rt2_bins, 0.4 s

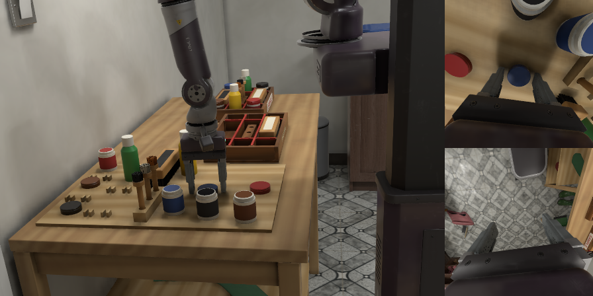R 311 -159 354, 0 0 -100, 0 100 0, 94. L 44 464 24, 0 0 -100, -5 100 0, 60. Base. Camera -994 297 480, 94 11 -33, 9 -99 -8

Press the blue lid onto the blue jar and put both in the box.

0 128 128 128 128 128 128 0 128 128 128 127 128 128 231 128 128 128
